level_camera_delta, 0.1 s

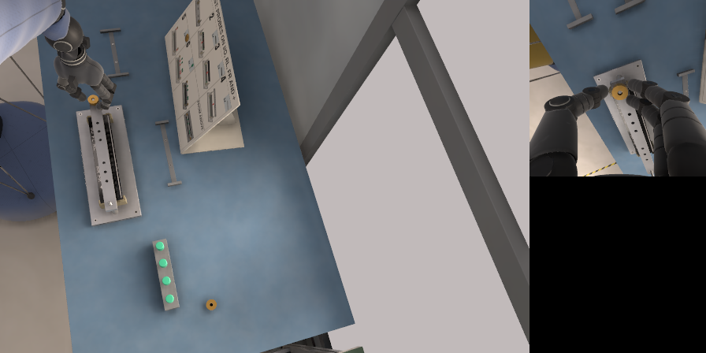R -312 1039 592, -1 100 0, 99 1 -14, 30, tips 0 -27 177, 15 25 178, -15 26 178. Base. Camera 2002, 15 93 35, 99 -16 0

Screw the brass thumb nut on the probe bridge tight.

R500499500500502500491t500505500i500496500m500495500 B500500500
